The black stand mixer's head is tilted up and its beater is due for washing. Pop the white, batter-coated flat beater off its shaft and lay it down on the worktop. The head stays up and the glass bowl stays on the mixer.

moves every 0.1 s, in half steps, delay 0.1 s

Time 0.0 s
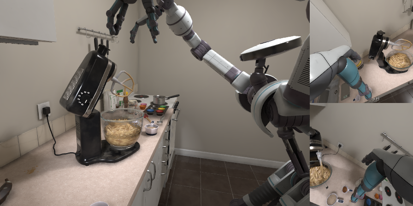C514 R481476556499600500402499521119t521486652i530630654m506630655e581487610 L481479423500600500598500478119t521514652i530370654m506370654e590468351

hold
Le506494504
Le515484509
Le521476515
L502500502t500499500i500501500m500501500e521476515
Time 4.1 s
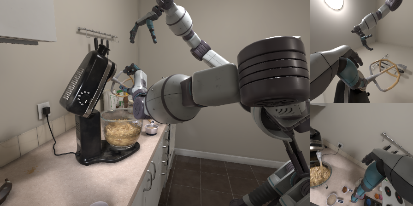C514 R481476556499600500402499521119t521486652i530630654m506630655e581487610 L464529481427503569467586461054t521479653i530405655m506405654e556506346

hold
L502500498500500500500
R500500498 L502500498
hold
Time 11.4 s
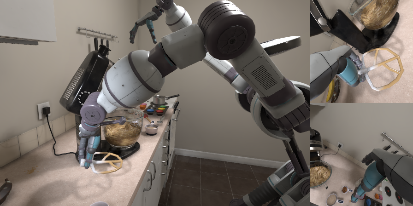C514 R481476556499600500402499521119t521486652i530630654m506630655e581487610 L435607420490597477549485414019t518464652i530428653m506422654e541486379

L493562492e482556471
L496544500e487536485
L500532504
L502522502m501516494
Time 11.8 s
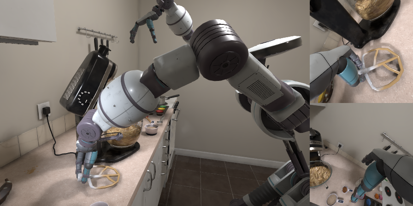C514 R481476556499600500402499521119t521486652i530630654m506630655e581487610 L434617419489597477549485414019t518464652i530428653m506422654e537495376

L502516500
L500512498
L500504500
hold
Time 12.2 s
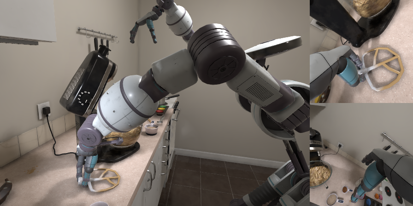C514 R481476556499600500402499521119t521486652i530630654m506630655e581487610 L434621419489597477549486414019t518464652i530428653m507421654e536497376

hold
hold
Lt504474492i499515494m500509497
Lt501500500i500501500m500501500
L500498500t500501500i500499500m500499500
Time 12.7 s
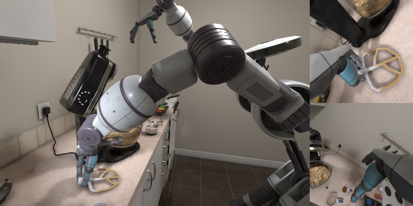C514 R481476556499600500402499521119t521486652i530630654m506630655e581487610 L434621419489597477549485414019t518464652i530428653m507421654e536497376

hold
Lt500499500i500499500m500499500
Lt500500499
Lt501503500i500495500m500495500
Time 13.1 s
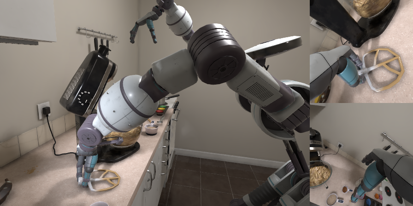C514 R481476556499600500402499521119t521486652i530630654m506630655e581487610 L434620419489597477549485414024t518467653i530426654m507419655e536497376

Lt502506500i500487500m500491499
Lt503505500i501485500m499492499
Lt502502501m499497500
L500494500t501501501i500491501m499499501
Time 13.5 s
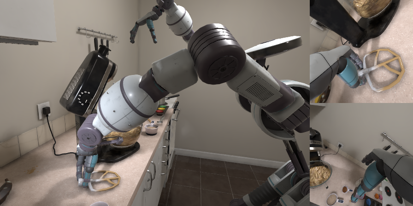C514 R481476556499600500402499521119t521486652i530630654m506630655e581487610 L434620419489597477549486414038t520472653i530416653m507411654e536497376

L502482500t501504500i500489501m500496500
L506464500t501507500i500491501m500493500
L514448501t501509500i500494500m500491500e524468492
L526438500i500498500m500495500e535466479
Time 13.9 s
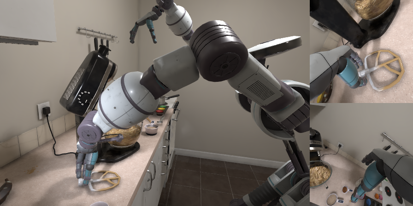C514 R481476556499600500402499521119t521486652i530630654m506630655e581487610 L435615419489597477549486414053t521477653i530402655m506405654e539492375

L538430497e546456475
L548426495t500501500e553446478
L558426494e561442478
L564434491e564456465
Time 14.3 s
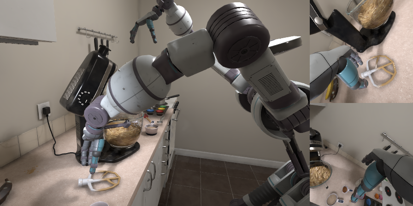C514 R481476556499600500402499521119t521486652i530630654m506630655e581487610 L442602418488597477549486414060t522482653i530401654m506402654e547485371

L566442491e564464465
L560454492
L550464492
L534476496
